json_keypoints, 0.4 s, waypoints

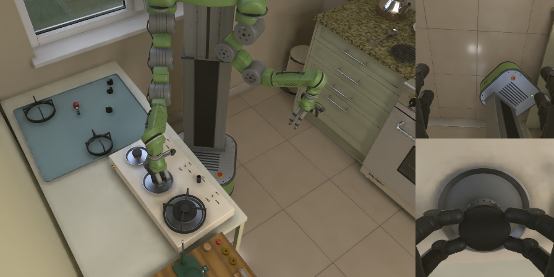R 661 -136 904, 0 0 -100, 77 64 0, 41, tips 19 -29 131, 18 28 131, -18 29 131, -18 -29 131. L 228 516 910, 0 0 -100, 66 -75 0, 126, tips 18 74 147, 18 -74 147, -18 -74 147, -18 74 147. Base. Camera 1580 127 2235, -66 -4 -75, -10 99 3
{"right": {"points": [660.9, -136.4, 1024.4, 637.4, -155.9, 904.4, 684.6, -116.8, 904.5], "thumb": [18.6, -28.8, 131.0], "index": [18.4, 28.4, 131.3], "middle": [-18.4, 28.7, 131.5], "ring": [-18.4, -29.2, 131.4]}, "left": {"points": [228.6, 516.1, 1030.3, 276.5, 461.7, 909.9, 179.4, 570.8, 910.6], "thumb": [18.4, 74.0, 146.6], "index": [18.4, -74.1, 146.5], "middle": [-18.4, -74.1, 146.5], "ring": [-18.4, 74.1, 146.5]}, "base": [0.0, 0.0, 0.000]}

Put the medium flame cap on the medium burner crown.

{"right": {"points": [660.5, -136.4, 1009.7, 643.1, -151.0, 889.7, 678.6, -121.5, 889.8], "thumb": [18.5, -21.4, 128.5], "index": [18.4, 16.8, 127.5], "middle": [-18.4, 16.1, 127.5], "ring": [-18.4, -16.6, 127.4]}, "left": {"points": [228.2, 515.9, 1030.3, 276.4, 461.8, 909.9, 179.2, 570.9, 910.7]}, "base": [0.0, -0.1, 0.000]}
